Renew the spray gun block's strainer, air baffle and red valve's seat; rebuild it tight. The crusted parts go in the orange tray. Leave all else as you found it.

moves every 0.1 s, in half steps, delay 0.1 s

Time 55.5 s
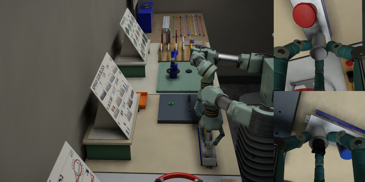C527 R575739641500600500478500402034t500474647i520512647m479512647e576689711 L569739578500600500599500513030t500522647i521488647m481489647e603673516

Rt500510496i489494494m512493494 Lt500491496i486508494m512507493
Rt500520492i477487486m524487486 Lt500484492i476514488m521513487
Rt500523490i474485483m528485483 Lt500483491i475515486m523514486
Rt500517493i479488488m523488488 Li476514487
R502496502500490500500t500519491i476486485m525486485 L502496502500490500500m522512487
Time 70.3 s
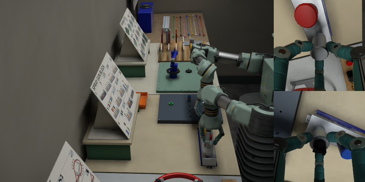C527 R575739642500600500481500402030t500477646i520512646m480511646e577685712 L569738578500600500599500515027t500522646i519489646m482489646e603673517

R504496501500380500500 L502496502500380500500
R502496502500352500500 L502496502500352502500
R502494502500344500500 L502496502500342502500
R502496502500340500500 L502496502500340500500t500488495i483509492m515509493
R502494502500340500500 L502496502500338500500t500486494i481511490m517510491
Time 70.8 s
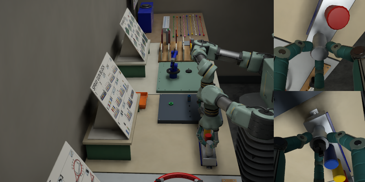C527 R575739642500600500568500426030t500477646i519512646m480511646e578679712 L569738578500600500546500589027t500522646i519490646m482489646e602677516

R502496502500340500500 L502496502500338500500t500484493i480512489m519511490
R502496502500340500500 L502496502500338500500
R502496502500338500500 L502496502500340500500m519510489e492516503
R502494502500338500500 L502496502500340500500
R502496502500338500500i481487490m521491489 L502496502500340500500
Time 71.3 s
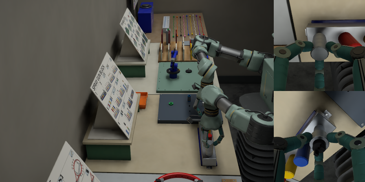C527 R575739642500600500596500529030t500477646i519512646m480511646e579673711 L569738578500600500440500580027t500522646i518490646m482489646e601681516

R502496502500340500500 L502496502500338500500
R502496502500340500500 L502496502500338500500
R502496502500340500500 L502496502500338500500
R502496502500338500500 L502496502500340500500
R502496502500338500500 L502496502500340500500
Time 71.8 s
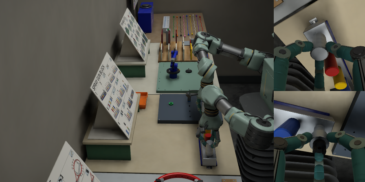C527 R575739642500600500516500599030t500477646i520512646m480511646e581668711 L569738578500600500402500481026t500521646i518490646m482489646e600686515

R502496502500338500500 L502496502500340500500
R502496502500340500500 L502496502500338500500
R502496502500340500500 L502496502500338500500
R502496502500340500500 L502496502500338500500
R502496502500338500500 L502496502500340500500
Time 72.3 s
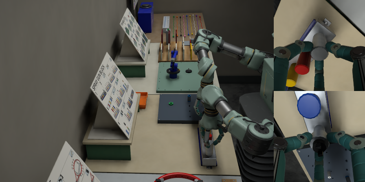C527 R575739642500600500418500558030t500477646i520512646m480511646e582665710 L569738578500600500474500403026t500521646i518490646m482489646e599692516

R502496502500366500500 L502496502500366500500
R502496502500412500500 L502496502500414500500
hold
Lt500490495i486508493m513508493
hold
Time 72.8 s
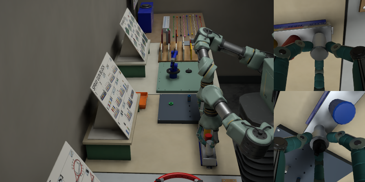C527 R575739642500600500400500501030t500477646i520512646m480511646e582663710 L569738578500600500533500406027t500521646i519490646m482489646e598696517

Ri482487489m522491489
Lt500489496
hold
R504494501
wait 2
Rt500508497i490493495m511495495 Lt500494498i493504497m507504497
R502494502498502500500t500499500i499500500m500499500 Lt500500499i499500500m500500501
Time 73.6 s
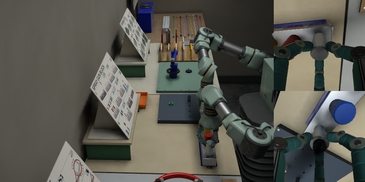C527 R575739642500600500400500501030t500477646i520512646m480512646e582663710 L569738578500600500533500406027t500522646i519490646m481489646e598696517

Rt500498500i501500500m499501500 L504496501500502500500t500501500i501499500m499499500
R502494502500512500500t500497500i502501500m498501500 L502496502500510500500t500503500i502499500m498499500
R504494501500550500500t500497500i503501500m498502500 L502494502500550500500t500504500i503499500m497498499
R502494502500596500500 L502494502500596500500t500503500
R502494502500634500500t500499500m498501500 L502492502500634502500i502499500
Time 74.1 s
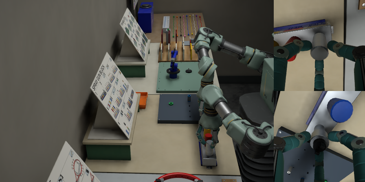C527 R575738642500600500403500522038t500473646i524514647m477514647e582663710 L569738578500600500512500401035t500526646i522488647m478487646e598694516

R502492502500652500500t500499500i501501500 L502492502500652500500
R502494502500658500500 L502492502498658500500t500501500m499500500
R502496502500660500500t500499500 L502494502498660500500i501499500
R503498504500660500500 L502496502500660500500m499500501
R502498502498660500500 L502498502500660500500
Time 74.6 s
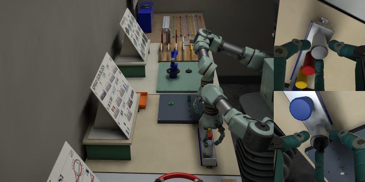C527 R575737642500600500474500596041t500472646i525514647m475514647e581666710 L569737578500600500418500442038t500527646i524487647m477487646e600687516

R502498502498660500500 L502498502500660500500
R504498501500660500500 L502496502500660500500
R502498502500662500500 L502496502500660500500
R502498502500662500500 L502496502500662500500
R502498502500662500500 L502498502500662500500
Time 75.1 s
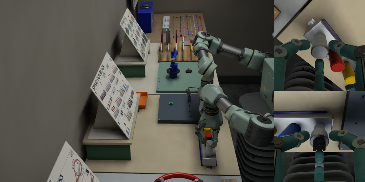C527 R575737642500600500575500566041t500471646i525514647m475514647e580670711 L569737578500600500412500548039t500528646i524487647m476486647e601681516

R502498502500660500500 L502498502500662500500
R502498502500660500500 L502496502500660500500
R502498502500660500500 L502496502500660500500
R502498502500660500500 L502496502500660500500
R502498502500660500500 L502498502500660500500
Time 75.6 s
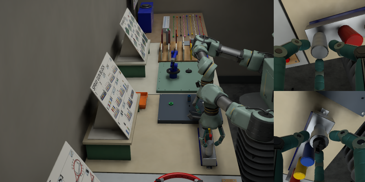C527 R575737642500600500592500461041t500471646i525514647m475514647e579674712 L569737578500600500505500600039t500528646i524487647m476486647e602677516

R502500502500662500500 L502500502500660500500
R502500502500662500500 L502502502500660500500
R502502502500662500500 L502502502500662500500
R502504502500652500500 L502502502500652500500
R502502502500610500500 L502500502500612500500
